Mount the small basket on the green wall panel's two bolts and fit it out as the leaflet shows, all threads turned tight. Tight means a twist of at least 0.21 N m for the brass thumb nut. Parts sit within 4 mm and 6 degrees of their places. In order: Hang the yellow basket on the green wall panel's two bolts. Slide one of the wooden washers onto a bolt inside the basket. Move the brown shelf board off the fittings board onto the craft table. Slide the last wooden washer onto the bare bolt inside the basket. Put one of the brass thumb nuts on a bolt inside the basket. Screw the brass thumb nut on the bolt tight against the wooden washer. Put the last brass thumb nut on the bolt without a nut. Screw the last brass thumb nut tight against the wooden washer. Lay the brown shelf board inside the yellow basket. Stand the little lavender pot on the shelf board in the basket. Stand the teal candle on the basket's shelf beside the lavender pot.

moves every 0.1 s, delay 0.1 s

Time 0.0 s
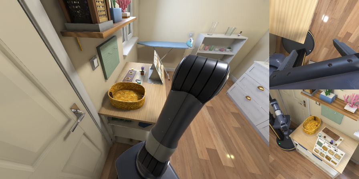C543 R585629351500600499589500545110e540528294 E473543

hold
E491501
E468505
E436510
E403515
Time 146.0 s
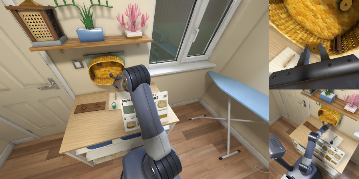C543 R457629430469542586548429552029e503549322 E486543

R466472499525491473500
R466471498525493472500
R466470498525496471500
R465468498524499471500
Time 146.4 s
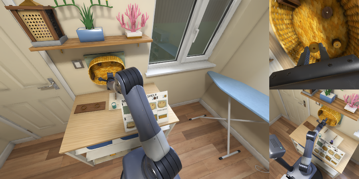C543 R440616430468518593500402519029e496552321 E486543

R466471498521501472500
R471475500516503475500
R477482504511504480500
R486490509506503490500
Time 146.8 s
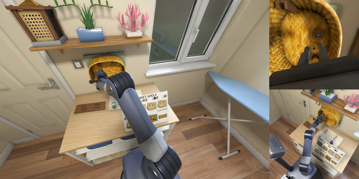C543 R427605430472503596463407492029e487556320 E486543

R494496511502501497500
R499498507
hold
hold
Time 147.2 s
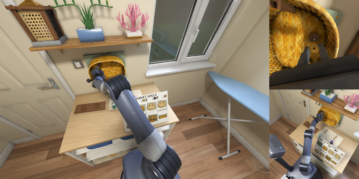C543 R421601434476500597451414487029e484561321 E486543

hold
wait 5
R503498499
hold
R503498499
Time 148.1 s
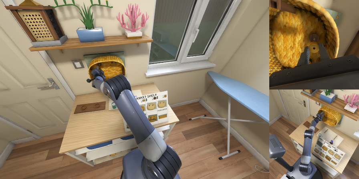C543 R421601434476500597451414487029e484560322 E486543

hold
hold
R500498505499500504500
R498498511498499509500
R496498517497499512500
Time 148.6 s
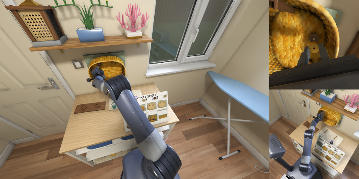C543 R421601436476500597454412488029e484561322 E486543

R496498520496499513500
R497498518
R498498512499500503500
R499498507500500501500
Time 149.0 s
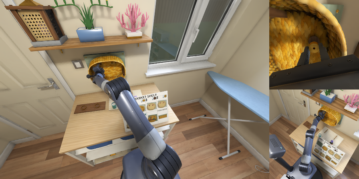C543 R419601444475500597467406492029e483567326 E486543

R500499505
R500499504
R500498503
R500498503
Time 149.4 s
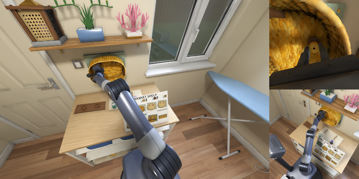C543 R418601447475500597468406492029e483570328 E486543

R501499503
R501499502
hold
hold
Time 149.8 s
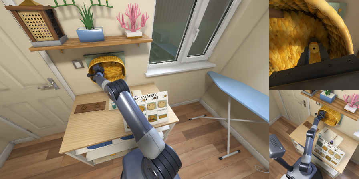C543 R418601448475500597467406492029e482572329 E486543

R500498503
R499498507499500504500
R500499505495500523500
R501498501489500543500
R501498500487500552500
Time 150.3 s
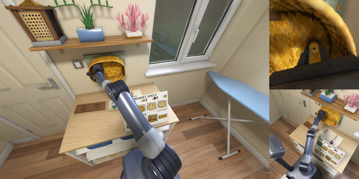C543 R417601450475500597482402495029e482574330 E486543

R501498500486500554500
R501498500486500554500
R501498500486500554500
R501498500486500554500
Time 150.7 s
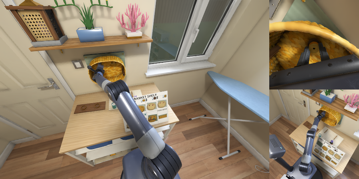C543 R417601450475500597557419515029e482574330 E486543

R501498500486500555500
R501498500486500554500
R501498500486500555500
R502498500486500555500
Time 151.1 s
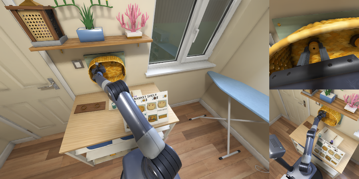C543 R417601450475500597596489525029e482574330 E486543

R502498500486500554500
R502498500486500554500
R502498500486500556500
R502498500486500555500
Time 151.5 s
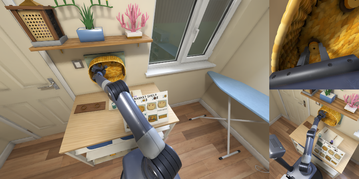C543 R417601450475500597572567518029e482574330 E486543

R502498500486500554500
R501498500486500554500
R501499500486500554500
R501499500486500555500
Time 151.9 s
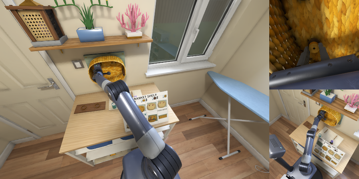C543 R417601450475501597499600499029e482574330 E486543

R502499500486500555500
R502499500486500554500
R502499499486500554500
R501499499486500554500
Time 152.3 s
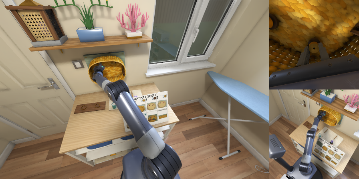C543 R417601450475501597427565481029e482574330 E486543

R501499499486500554500
R501499499486500554500
R501499499486500554500
R501499499486500554500
